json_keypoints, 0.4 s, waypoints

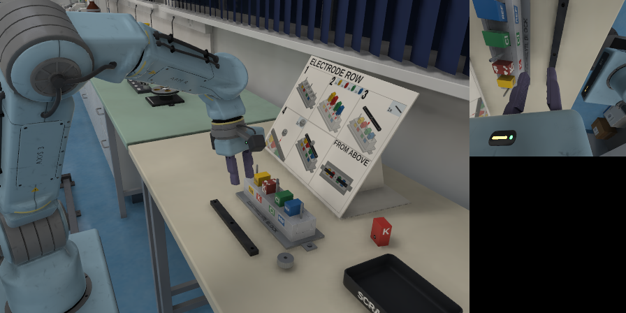R 445 -103 114, 7 -20 -98, -94 -34 0, 30. Base. Camera 153 -728 484, 38 82 -43, 91 -42 -1
{"arm": {"points": [437.1, -79.4, 231.0, 469.0, -94.7, 113.6, 421.6, -111.7, 113.7]}, "base": [0.0, 0.0, 0.000]}

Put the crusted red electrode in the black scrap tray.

{"arm": {"points": [439.1, -63.8, 231.6, 490.2, -86.1, 122.8, 454.6, -117.3, 122.7]}, "base": [0.0, 0.1, 0.000]}
